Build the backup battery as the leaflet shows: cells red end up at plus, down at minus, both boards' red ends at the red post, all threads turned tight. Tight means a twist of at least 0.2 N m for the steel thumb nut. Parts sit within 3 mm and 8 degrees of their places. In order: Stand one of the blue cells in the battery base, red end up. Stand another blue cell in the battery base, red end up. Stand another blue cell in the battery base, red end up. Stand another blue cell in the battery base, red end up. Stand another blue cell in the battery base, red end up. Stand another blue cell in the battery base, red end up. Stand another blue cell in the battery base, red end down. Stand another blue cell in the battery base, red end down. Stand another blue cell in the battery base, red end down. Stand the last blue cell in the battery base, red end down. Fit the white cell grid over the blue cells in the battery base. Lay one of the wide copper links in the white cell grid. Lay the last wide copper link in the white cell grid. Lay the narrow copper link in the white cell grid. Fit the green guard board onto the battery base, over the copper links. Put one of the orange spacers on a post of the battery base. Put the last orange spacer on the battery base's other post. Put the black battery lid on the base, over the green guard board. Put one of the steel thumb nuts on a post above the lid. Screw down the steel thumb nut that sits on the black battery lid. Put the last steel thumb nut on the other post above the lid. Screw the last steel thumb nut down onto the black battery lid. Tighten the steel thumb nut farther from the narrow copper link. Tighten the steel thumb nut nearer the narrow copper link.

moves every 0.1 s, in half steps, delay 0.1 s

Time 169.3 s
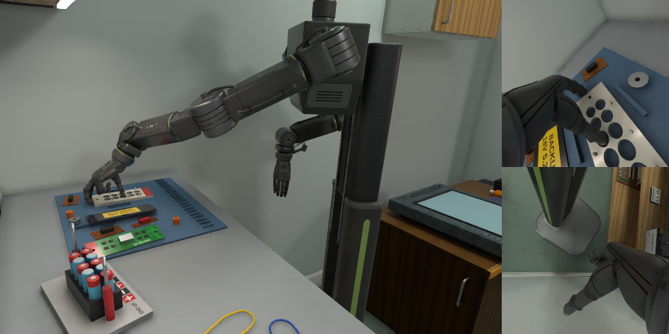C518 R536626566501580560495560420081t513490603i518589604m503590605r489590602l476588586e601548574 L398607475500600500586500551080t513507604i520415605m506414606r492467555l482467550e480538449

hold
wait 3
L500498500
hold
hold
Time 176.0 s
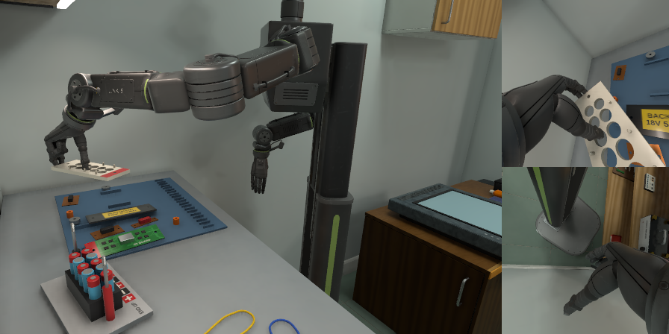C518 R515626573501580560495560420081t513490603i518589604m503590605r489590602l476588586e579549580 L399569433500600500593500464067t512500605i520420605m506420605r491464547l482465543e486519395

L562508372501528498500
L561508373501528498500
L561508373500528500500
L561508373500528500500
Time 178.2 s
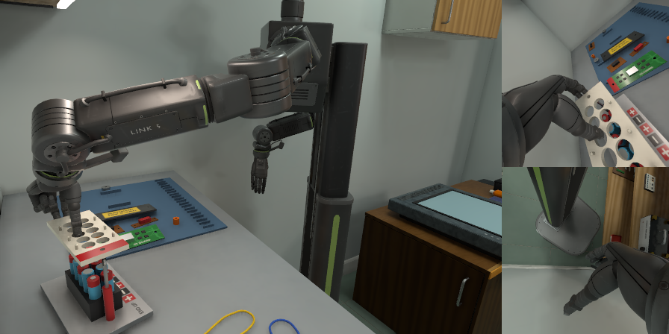C518 R515626573501580560495560420081t513490603i518589604m503590605r489590602l476588586e579548580 L425576378503600502571499430067t512500605i521420606m505420606r491464547l482465543e505516385

L499506502
L499504502
L502502504
L505502504
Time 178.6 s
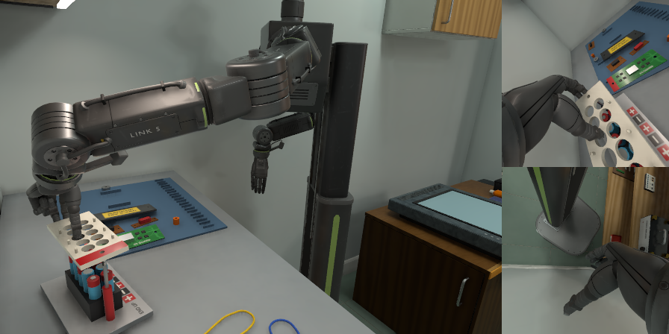C518 R515626573501580560495560420081t513490603i518589604m503590605r489590602l476588586e579548580 L425577378503600502571500430067t512500605i521420606m505420606r491464547l482465543e504516386

L503504503
L502504501
hold
hold
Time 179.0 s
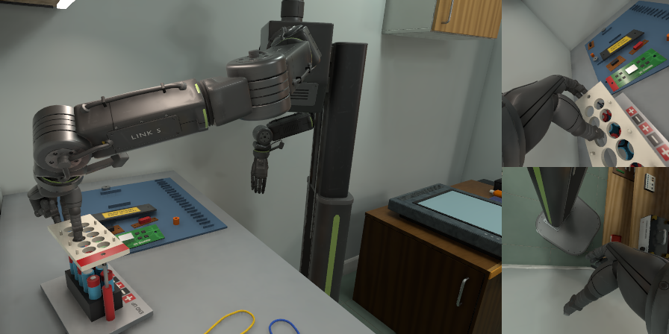C518 R515626573501580560495560420081t513490603i518589604m503590605r489590602l476588586e579548580 L425578378503600502571499430067t512500605i521420606m505420606r491464547l482465543e505516386

hold
hold
hold
L500498503
L500498506
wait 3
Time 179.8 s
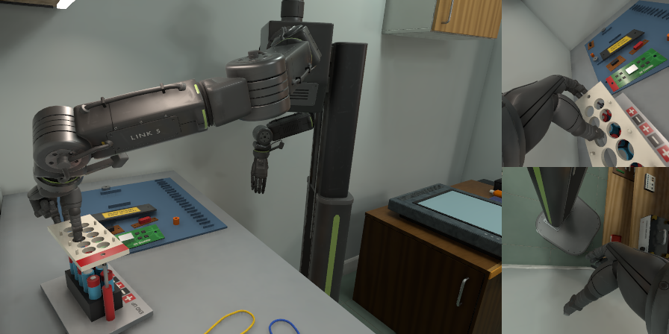C518 R515626573501580560495560420081t513490603i518589604m503590605r489590602l476588586e579548580 L425578378503600502571499430067t512500605i521420606m505420606r491464547l482465543e504517386

L502510501
L502524501
L502536501
L502540501
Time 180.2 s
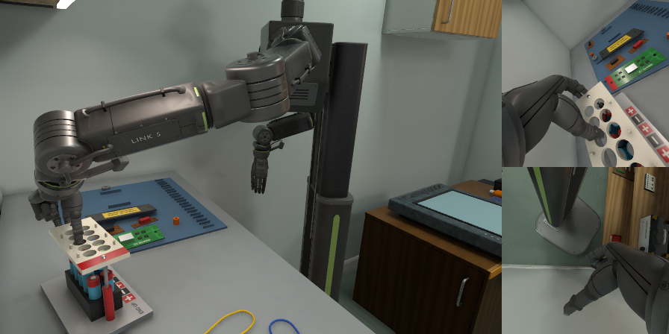C518 R515626573501580560495560420081t513490603i518589604m503590605r489590602l476588586e579548580 L425581378503600502571500430067t512500605i521420606m505420606r491464547l482465543e504517386

L502542501
L500538503
hold
L503512503
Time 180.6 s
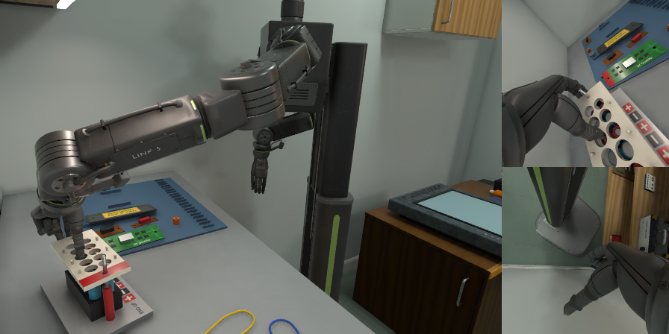C518 R515626573501580560495560420081t513490603i518589604m503590605r489590602l476588586e579548580 L425587378503600502571500430067t512500605i521420606m505420606r491464547l482465543e502520387

hold
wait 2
L500500503t501486501i499508501m500507500
Lt500495500i500503500m500502500
Lt500501500i500499500m500499500
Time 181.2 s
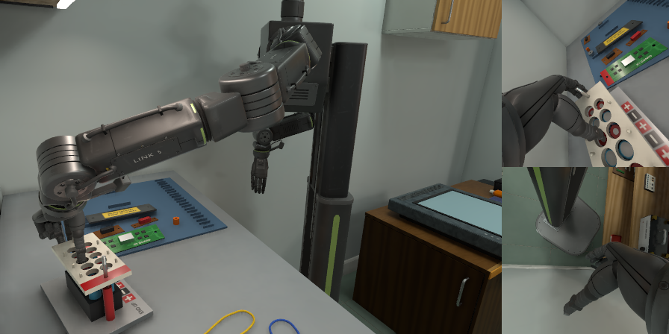C518 R515626573501580560495560420081t513490603i518589604m503590605r489590602l476588586e579548580 L425588378503600502571499430067t512500605i521420606m505420606r491464547l482465543e502521388

Lt500501500i500498500m500498500
L502498501t500501500i500498500m500498500
L502496501t500502500i500498500m500497500
L502482501t500504500i500498500r500500501l500501501
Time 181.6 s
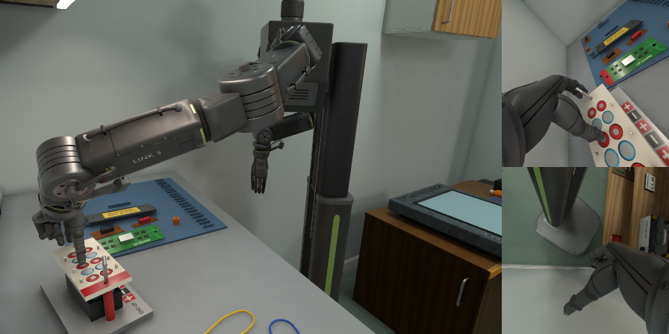C518 R515626573501580560495560420081t513490603i518589604m503590605r489590602l476588586e579548580 L425589378503600502571499430071t512502605i521418605m505418606r491464547l482465543e502521388

L502462501i500498500r500502505l500502504
L502440501r500501504l500501503
L500428503i499499500r501502504l501501505
L502430501r500501504
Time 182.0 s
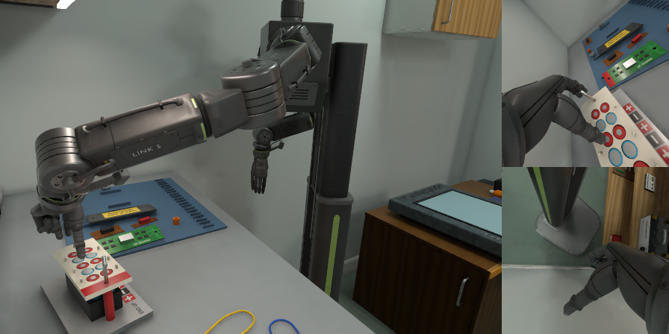C518 R515626573501580560495560420081t513490603i518589604m503590605r489590602l476588586e579548580 L425584378503600502571499430077t512506604i521416605m505416606r491466550l481466545e503519387

L500442503r500501504l501501503
L503464503r500499503
Lr500500502l500500501
L502492501r500500501l500500501
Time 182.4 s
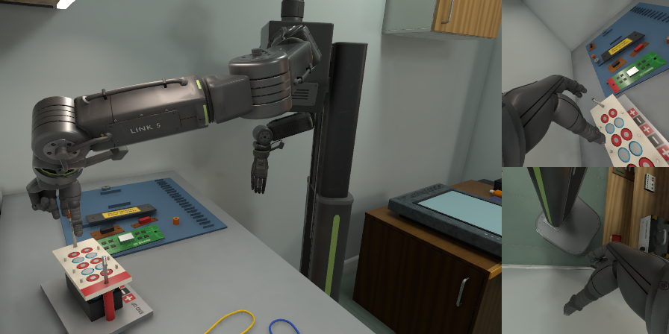C518 R515626573501580560495560420081t513490603i518589604m503590605r489590602l476588586e579548580 L425575378503600502571499430078t512506604i520415605m505416606r492466555l482467549e505516385

hold
hold
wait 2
Lt500501500i498499500m499512499
Lt501503499i496497499m499535486
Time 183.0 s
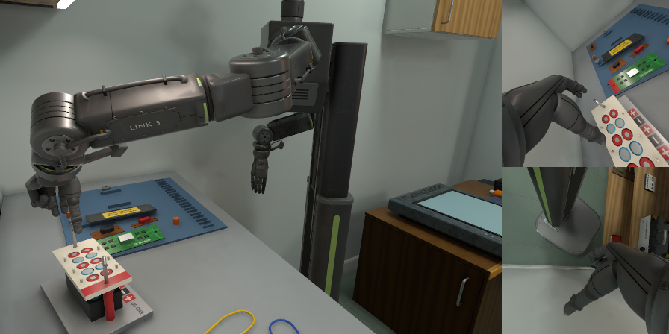C518 R515626573501580560495560420081t513490603i518589604m503590605r489590602l476588586e579548580 L425574378503600502571499430078t512506604i520415605m505416606r492466556l482467550e505516385

Lt501504499i494496499m500545467
Li495498499m501533461
Li497498499m501514470
Lt500501500
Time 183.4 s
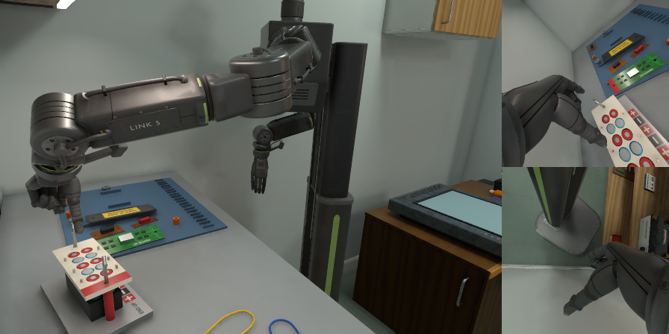C518 R515626573501580560495560420081t513490603i518589604m503590605r489590602l476588586e579548580 L425574378503600502571499430061t513510604i514412604m504461577r492466556l482467550e505516385

hold
hold
L498498527t500495501i500505501
L494498553t500489501i500511501
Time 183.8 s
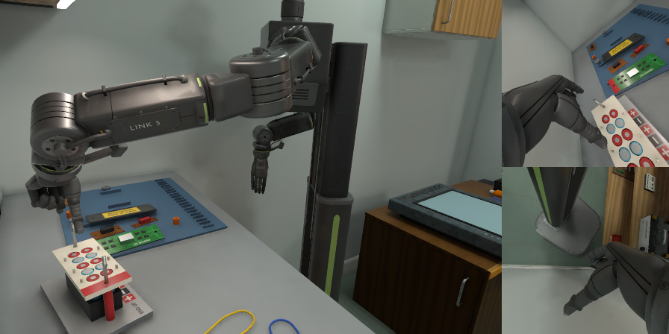C518 R515626573501580560495560420081t513490603i518589604m503590605r489590602l476588586e579548580 L425574378503600502571499430060t513511603i513411604m505463563r492466556l482467550e505516385

L490500586499502502500t500487501i500511501
L484502608i500512500
L483508622499504504500i500513500e501496498
L482514629t500498499i500512500
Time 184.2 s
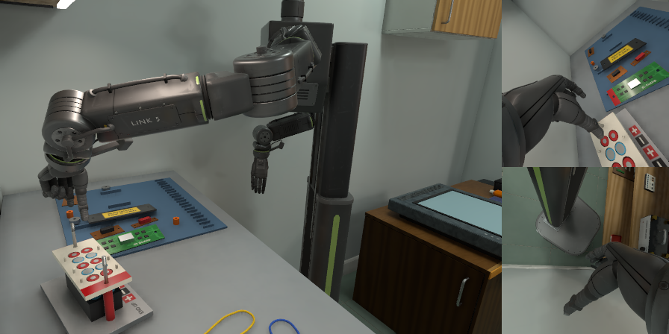C518 R515626573501580560495560420081t513490603i518589604m503590605r489590602l476588586e579548580 L423574391503600501570499429040t513497607i513426605m505463563r492466556l482467550e507515385

L482524629499504504500t500497498i500512500
L483534628t500492499i500511500
L484550620500504503500t500490500i500505500
L486564612t500489500i500505500
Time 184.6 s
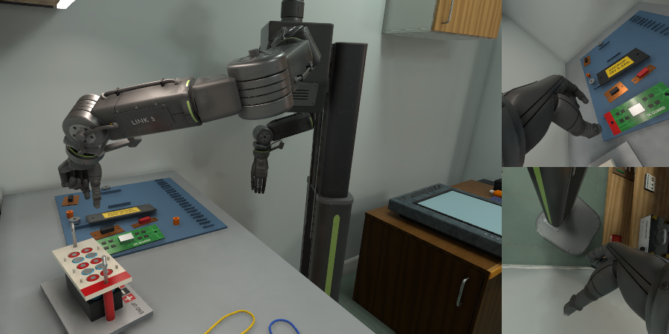C518 R515626573501580560495560420081t513490603i518589604m503590605r489590602l476588586e579549580 L420578409501600500569499428029t513493605i513439605m505463562r492466556l482467550e505516385

L488576600500504503500t500489500
L490582589t499500500
L491576566t500495499i500509498m500500499r500500499l500500499
L496566544499500502500t500497500i500501500m501500500r500499500l501500500
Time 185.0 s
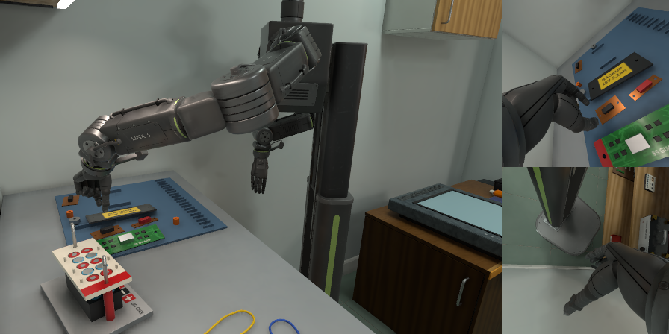C518 R515626573501580560495560420081t513490603i518589604m503590605r489590602l476588586e579549580 L417589425500600500568500427016t513482605i513443605m505463562r492466556l482467550e499522389

L499544526t500495500m501500500r500499500
Lt500499500i500498500m500500501r500500501
Lt500493498i500507498m499500499r500500499l500500499
Lt500499500i500499500m499500500r500501500l499500500
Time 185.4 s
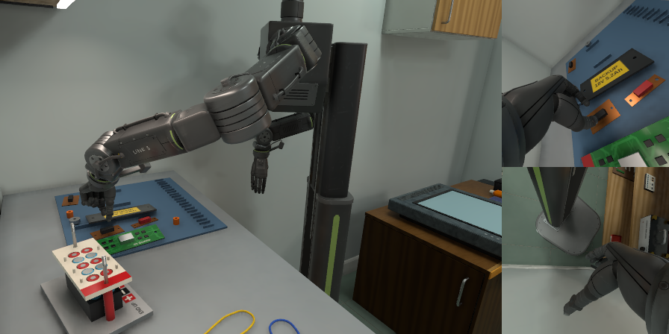C518 R515626573501580560495560420081t513490603i518589604m503590605r489590602l476588586e579549580 L417598431500600500568500427012t513479604i513445605m506463562r492466556l483467550e496527392

hold
Ll500500501
L500508500i499498501
L500526500
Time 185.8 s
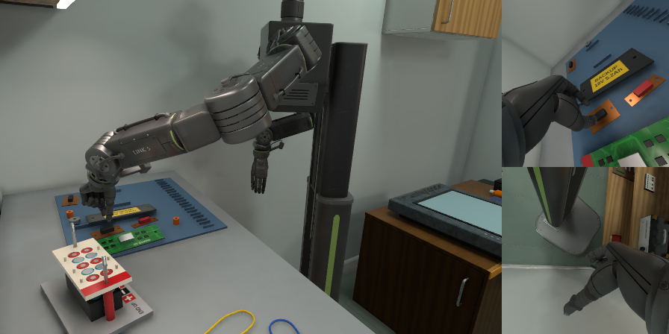C518 R515626573501580560495560420081t513490603i518589604m503590605r489590602l476588586e579549580 L417598431500600500568500427011t513478604i513445605m505463562r492467556l482467550e496527392

L500540500e491514511
L502548501
L502540501
hold
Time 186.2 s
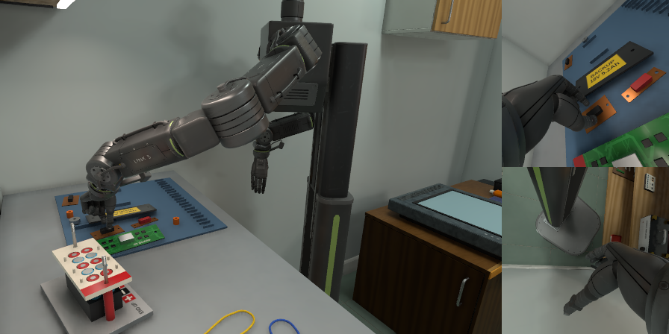C518 R515626573501580560495560420081t513490603i518589604m503590605r489590602l476588586e579548580 L416603431500600500568500427012t513478604i513444606m505463562r492467556l482467550e495529393

hold
L502502501
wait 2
L502500501t500497500i501505500
Lt500495500i501507500
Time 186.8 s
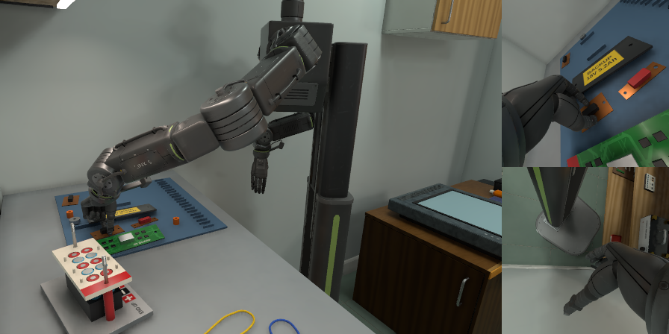C518 R515626573501580560495560420081t513490603i518589604m503590605r489590602l476588586e579548580 L417607431500600500568500427011t513478604i513444606m505463562r492467556l482467550e495531394

Lt500495500i501507500
Lt500495500i501508499
Lt500496500i501507499
Lt500499500i500503499
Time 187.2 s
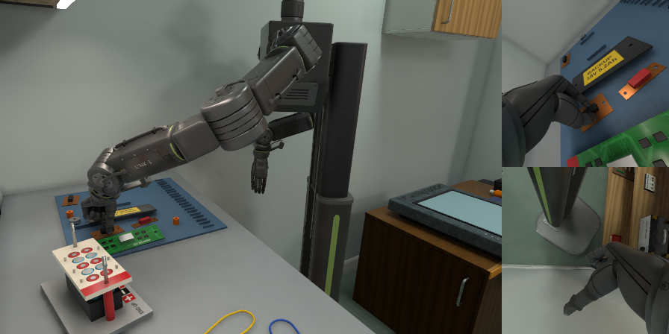C518 R515626573501580560495560420081t513490603i518589604m503590605r489590602l476588586e579548580 L417607431500600500568500427004t513473605i514450606m505463562r492467556l482467550e495531394

Lt500495498i500507498r500499499l500500499
L502496501t501490497i502511496m500500497r500500498l501500498
L502476501t501486496i502514495r500500497
L501450498t501487496l501500498
L502422494t501486496m500500497r500500498l501500498
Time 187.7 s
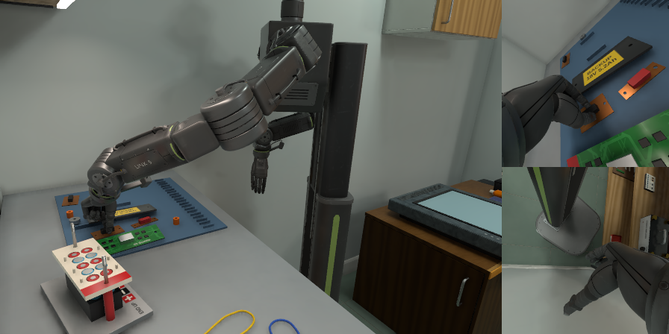C518 R515626573501580560495560420081t513490603i518589604m503590605r489590602l476588586e579548580 L417606431500600500568500427002t513473604i514453606m505463560r492467554l482467549e495530394

L505404485r500500498
L510398464r500500498l500500498
L515396439m500500497r500500498l500500498
L522400416
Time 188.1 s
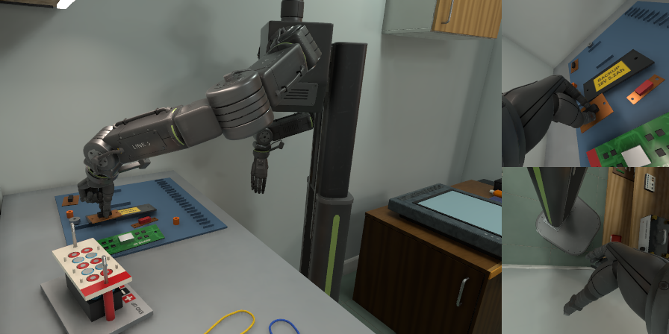C518 R515626573501580560495560420081t513490603i518589604m503590605r489590602l476588586e579548580 L417593428499600499568500427001t512472605i513453606m505463557r492467552l483467547e498524390

L525406403501498498500i503514495r500500498l500500498
L527418392m500500498r500499498
L528432384
L530452376500498500500
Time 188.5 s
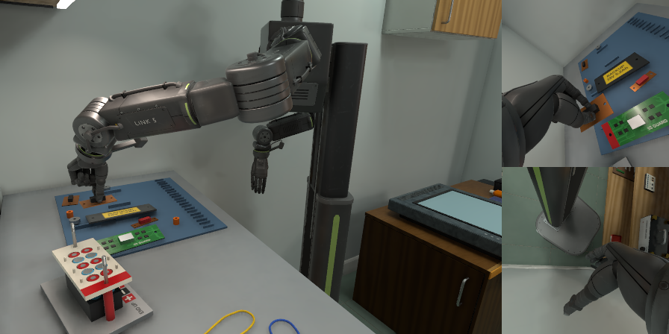C518 R515626573501580560495560420081t513490603i518589604m503590605r489590602l476588586e579548580 L421578414500600500569500427001t512472605i515453606m505463555r492467549l482467544e506517385

L530470370500496500500t503487495i500514494m500499498r500499499l500499499
L531488369
L530502373e507494498
L526532396498498499500e493504502
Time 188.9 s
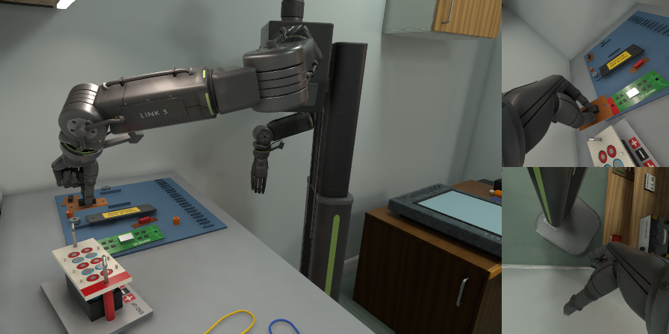C518 R515626573501580560495560420081t513490603i518589604m503590605r489590602l476588586e579548580 L425572396499600500570500428002t511472604i514453606m505462553r492466548l482467544e511513383

L520558425t503487496i502513495r499499499l500499500
L512572458
L506570481
L502546494
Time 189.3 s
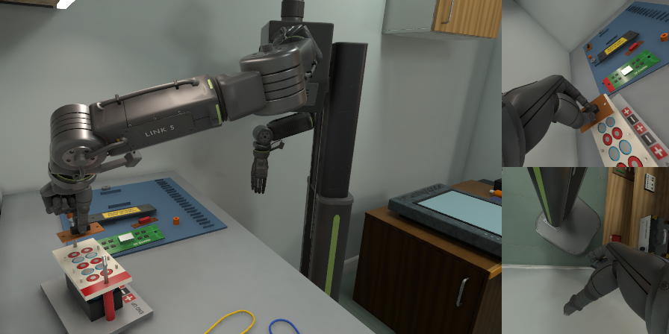C518 R515626573501580560495560420081t513490603i518589604m503590605r489590602l476588586e579548580 L429578379500600501570500429002t513472604i513453606m505462552r492465547l482466543e509515384

L502524501
hold
hold
hold
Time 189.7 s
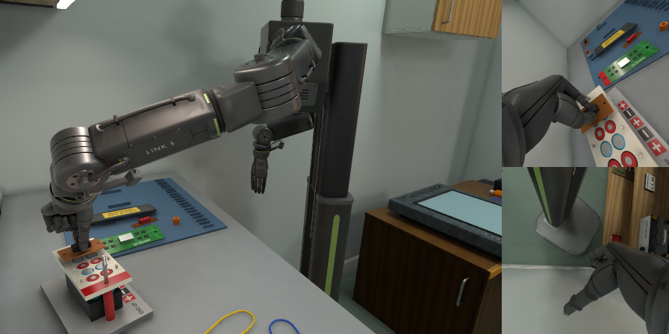C518 R515626573501580560495560420081t513490603i518589604m503590605r489590602l476588586e579548580 L429585378500600500570500429002t513473604i513453606m505462552r491464547l482465543e508517385

hold
L499500504502498504500
L499502504502498507500
L500502506502498507500
hold
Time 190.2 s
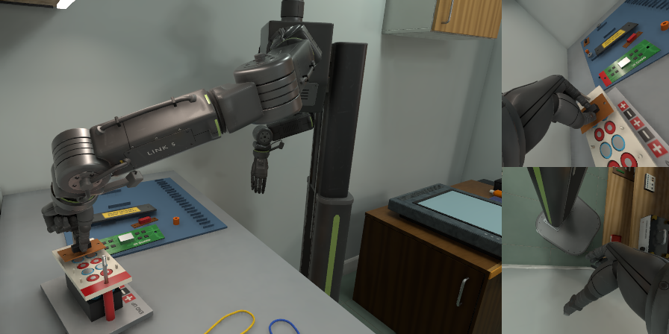C518 R515626573501580560495560420081t513490603i518589604m503590605r489590602l476588586e579548580 L429586378499600500571501429002t513473604i513453606m505462552r491464547l482465543e508517385

L500502503
L502508501502500501500
L502512501
L500512503
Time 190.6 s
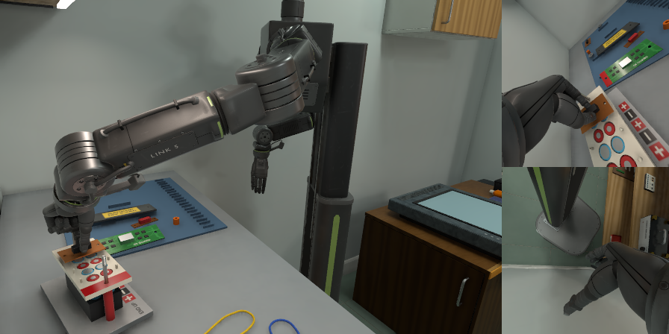C518 R515626573501580560495560420081t513490603i518589604m503590605r489590602l476588586e579548580 L429586378497600501571503430002t513473604i513453606m505462552r491464547l482465543e509518385

hold
L500502503
hold
hold
Lt501493498i501506498
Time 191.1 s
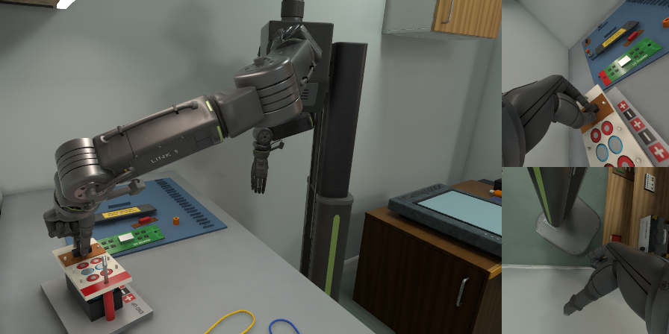C518 R515626573501580560495560420081t513490603i518589604m503590605r489590602l476588586e579548580 L429588378497600502571504430003t513473604i513452606m505462552r491464547l482465543e508519385

L502498501t501500500i500501500
Lt500501500i500499500
Lt500502500i500499500
Lt500502500i500498500
L500494503t500503500i499497500
L500472503t500504500
L499446504t500502500i499496500m500500501r500500501l500500501
L493424518500494500500t500499500i500497499m500500502r500502503l500501503
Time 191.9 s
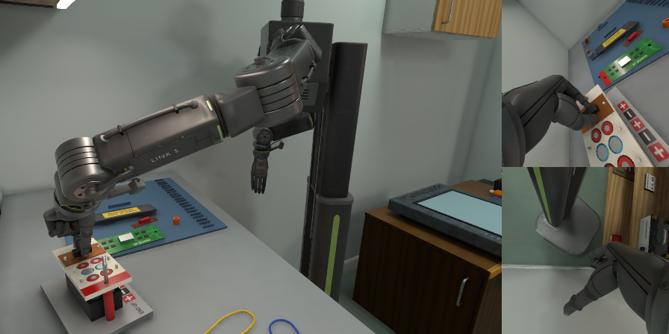C518 R515626573501580560495560420081t513490603i518589604m503590605r489590602l476588586e579548580 L429587378497600502571504430008t513477605i513449606m505462552r491464547l482465543e509518385

L483418535500488500500t500497500m500501506r500501505
L463438568500478500500m500503506r500501503l501501504
L445464598500468500500m500501506r500500502l501501503
L433486619500460500500m500499503r500500502l501501503
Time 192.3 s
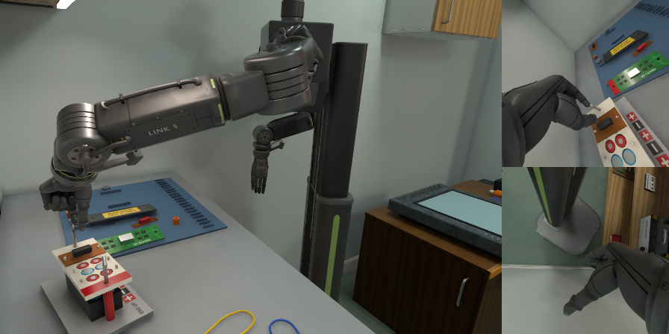C518 R515626573501580560495560420081t513490603i518589604m503590605r489590602l476588586e579548580 L426576382497600501575503434008t513475605i513446605m505464557r491466551l482466546e512513383

L428498628500456500500m500499503
L427506632502456501500r500500502e450512515
L427510632502456501500r500500502l500500501
L427516632502456501500m500500501
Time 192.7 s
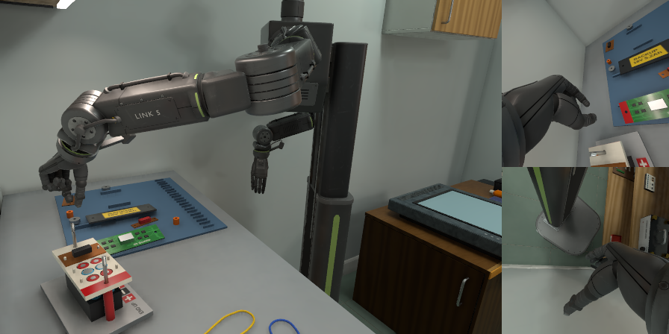C518 R515626573501580560495560420081t513490603i518589604m503590605r489590602l476588586e579548580 L416575399498600500586502450007t513475604i513446605m505463561r491466553l482467549e507515385

L427522632502456501500
L428526630502456501500r500500501
L429532629500456500500
L429534629500456500500
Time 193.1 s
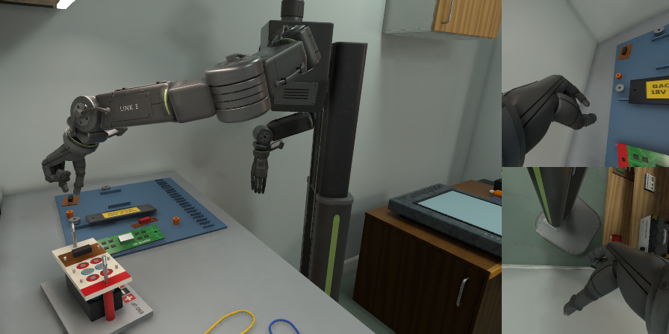C518 R515626573501580560495560420081t513490603i518589604m503590605r489590602l476588586e579548580 L403578422498600500597502474007t513475604i513446605m505464562r491466555l482467550e494519390

L428536628500454500500
L429536626500454500500e404548600
L430536627500454500500e405544614
L430534627499456502500e408538626
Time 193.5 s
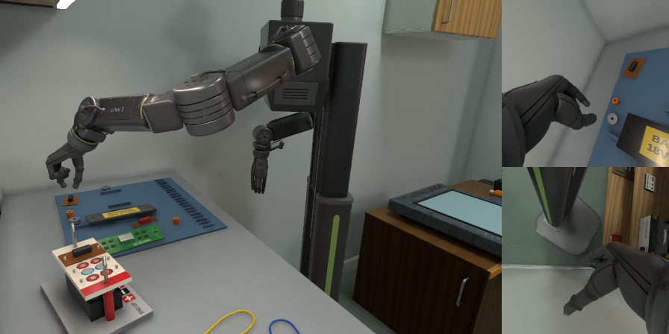C518 R515626573501580560495560420081t513490603i518589604m503590605r489590602l476588586e579548580 L391584442499600500600501498007t513475604i513446605m505464562r491466555l482467550e479528403

L430536627499456502500e415534643
L432538626500456500500
L437540617500458500500
L452548593500466500500
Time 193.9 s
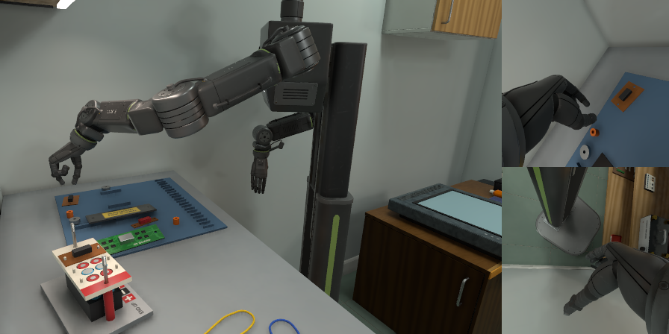C518 R515626573501580560495560420081t513490603i518589604m503590605r489590602l476588586e579548580 L379590462499600500597501522007t513475604i513446605m505464562r491466555l482467550e464533425

L469552563497478500500
L487542531497488500500
hold
L503510500
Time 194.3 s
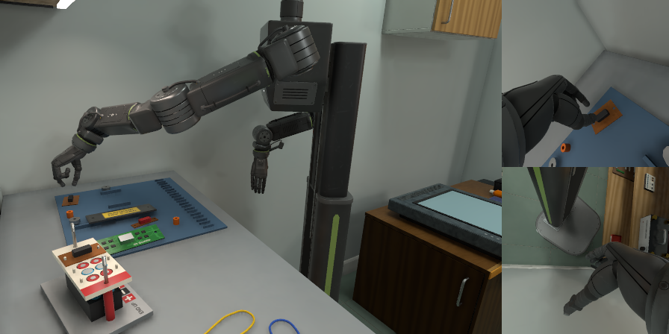C518 R515626573501580560495560420081t513490603i518589604m503590605r489590602l476588586e579548580 L372597475499600500593501536007t513475604i513446605m505464562r491466555l482467550e458536445

L503502500500498500500
L503500500
hold
L501508498t500503500i500498500
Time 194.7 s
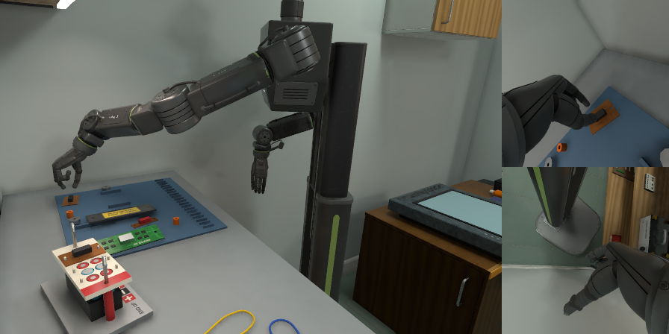C518 R515626573501580560495560420081t513490603i518589604m503590605r489590602l476588586e579548580 L372598475499600500593501538007t513475604i513446605m505464562r491466555l482467550e458536447

L503526497
L504540498
L504548498
L503540500
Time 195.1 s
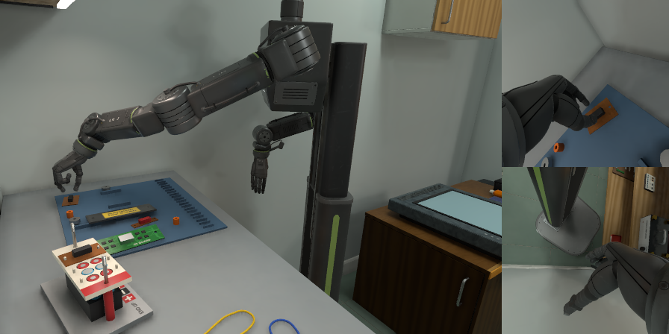C518 R515626573501580560495560420081t513490603i518589604m503590605r489590602l476588586e579548580 L372602475499600500593501538011t513477605i513444605m505463562r491466555l482467550e458537449

L503524500
L503510500
hold
hold
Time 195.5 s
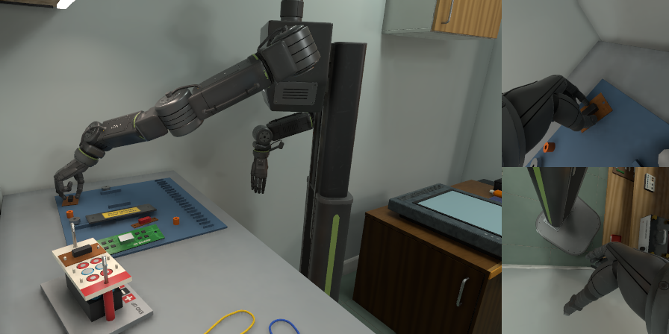C518 R515626573501580560495560420081t513490603i518589604m503590605r489590602l476588586e579548580 L372607475499600500593501538011t513478605i513444605m505463562r491466555l482467550e459539452

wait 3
L501498498
L503498497
hold
hold
L501500498
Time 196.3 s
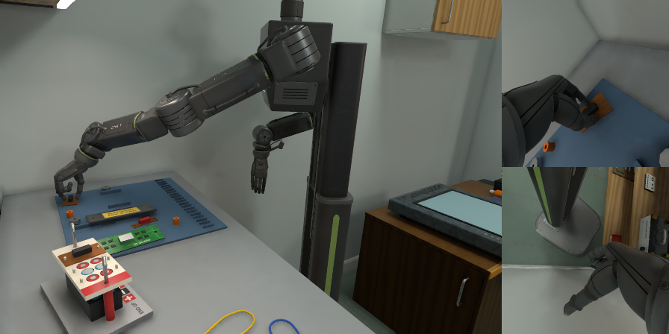C518 R515626573501580560495560420081t513490603i518589604m503590605r489590602l476588586e579548580 L372607474499600500593501538011t513478605i513444605m505463562r491466555l482467550e459539452

hold
hold
Lt500496500i500501500
L503502500t500494500i500504500
hold
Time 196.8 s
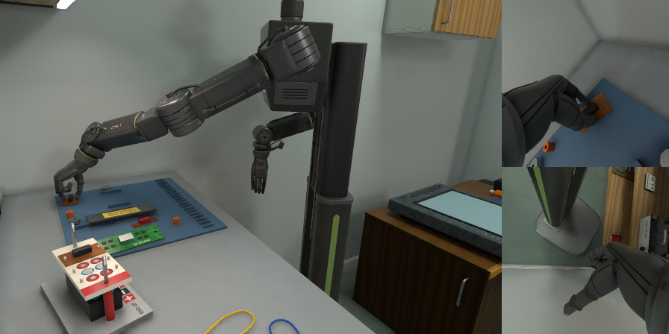C518 R515626573501580560495560420081t513490603i518589604m503590605r489590602l476588586e579548580 L372607474499600500593501538010t513477605i513445605m505463562r491466555l482467550e459539452

Lt500495500i500504500
L501502498t500494500i500504500
Li500504500
Lt500494500i500499500
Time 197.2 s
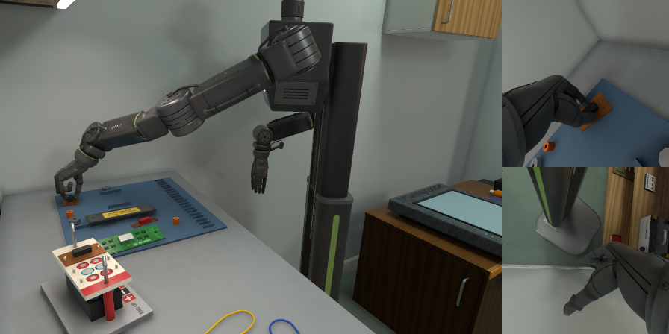C518 R515626573501580560495560420081t513490603i518589604m503590605r489590602l476588586e579548580 L372607474499600500593501538004t513473605i513448605m505463562r491466555l482467550e459539452

L501498498i500499500
L504474493500502500500t501493498i501506499
L509446484500504500500t501490496i502512496m500500498r500500498l500499498
L525426458500512500500t501488495i502516494m500500497l501500498e510478390
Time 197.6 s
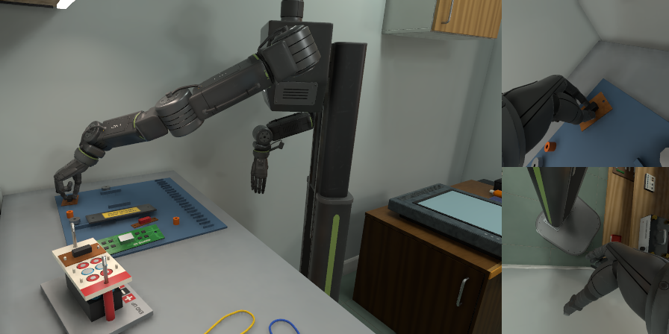C518 R515626573501580560495560420081t513490603i518589604m503590605r489590602l476588586e579548580 L372605474499600500593501537001t513469605i513448606m505463562r491466555l482467550e459539451

L543422431500522500500r500500497
L562434403500530500500t501486495i502513496m500500497l501500498
L572446388501536498500t501485495r500500498
L577456379501538498500m500500497r500500498l500500498
